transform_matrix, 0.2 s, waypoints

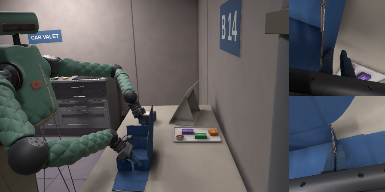R 708 -124 849, 70 1 -71, 2 -100 1, 2. L 696 173 932, 41 -20 -89, -1 97 -23, 16. Base. Camera 937 -1210 1497, -16 95 -25, 99 15 -7
right matrix: 0.712 0.015 0.702 0.708 0.015 -1.000 0.007 -0.124 0.702 0.005 -0.712 0.849; gripper: 0.002
left matrix: -0.914 -0.006 0.406 0.696 -0.097 0.974 -0.205 0.173 -0.394 -0.226 -0.891 0.932; gripper: 0.016
base: 0.000 0.000 0.000

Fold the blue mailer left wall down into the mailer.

right matrix: 0.699 0.018 0.715 0.709 0.020 -1.000 0.006 -0.123 0.715 0.010 -0.699 0.844; gripper: 0.000
left matrix: -0.892 -0.004 0.452 0.696 -0.044 0.996 -0.079 0.149 -0.450 -0.091 -0.888 0.936; gripper: 0.050
